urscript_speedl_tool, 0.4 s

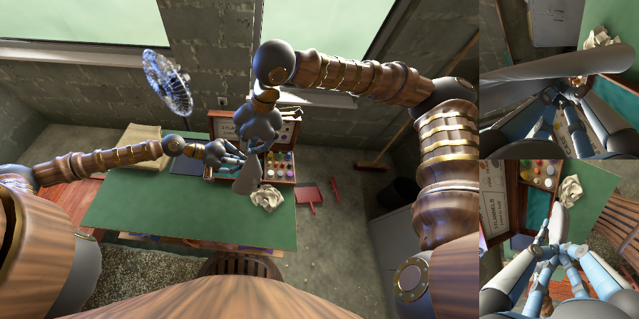R 34 486 351, -12 99 1, -56 -6 -83, 0, tips 0 -10 180, 10 1 179, 0 10 178, -11 3 180. L 23 644 393, 90 44 3, -29 64 -72, 0, tips 0 11 181, 11 3 184, 0 -9 183, -10 0 183. Camera 1708, 0 85 53, 100 0 0

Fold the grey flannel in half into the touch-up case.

speedl(in_tool([0.050, -0.005, 0.004, -0.08, -0.13, 0.10]), a=5) # right
rq_move(255) # right
set_thumb([0.000, 0.000, 0.000]) # right
set_index([0.000, 0.000, 0.000]) # right
set_middle([0.000, 0.000, 0.000]) # right
set_ring([0.000, 0.000, 0.000]) # right
speedl(in_tool([0.015, -0.001, -0.096, -0.22, -0.18, 0.02]), a=5) # left
rq_move(255) # left
set_thumb([0.000, 0.000, 0.000]) # left
set_index([0.000, 0.000, 0.000]) # left
set_middle([0.000, 0.000, 0.000]) # left
set_ring([0.000, 0.000, 0.000]) # left
